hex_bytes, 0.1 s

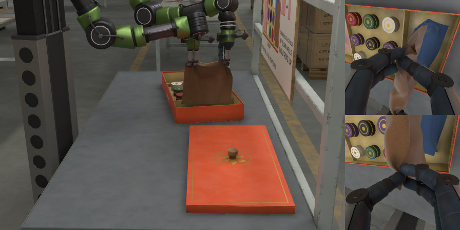R 66 445 1845, -5 92 39, 10 40 -91, 0, tips 0 -5 142, 12 6 144, -12 7 144. L 204 445 1864, -4 92 40, 10 40 -91, 0, tips 0 2 144, 12 -6 147, -12 -12 143. Base. Camera 1480, -1 34 94, 100 2 0

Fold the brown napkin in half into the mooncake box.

80480880A81D800800FFF80080080080080080080080080080081180D8147FC800FFF800800800800800800800800800800800800
